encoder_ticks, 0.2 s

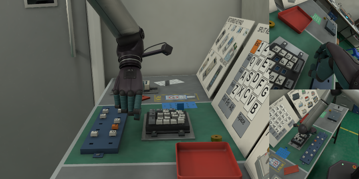R joints 37 92 48 85 77 -83 -19, 501 -134 48, 0 -1 -100, -29 -96 1, 9, tips 18 29 107, 18 64 108, 6 43 74, -10 42 64, -21 39 59. Torso joints 882. Base. Camera 315 -970 341, 21 95 -24, 97 -23 -5
2470,3091,2598,3012,2920,1102,1831,9,18,29,107,18,64,108,6,43,74,-10,42,64,-21,39,59,882,0,0,2048

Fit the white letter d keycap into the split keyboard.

2521,3082,2566,3122,2889,1110,1905,10,18,29,107,18,64,108,6,43,74,-10,41,64,-21,39,59,882,0,0,2048
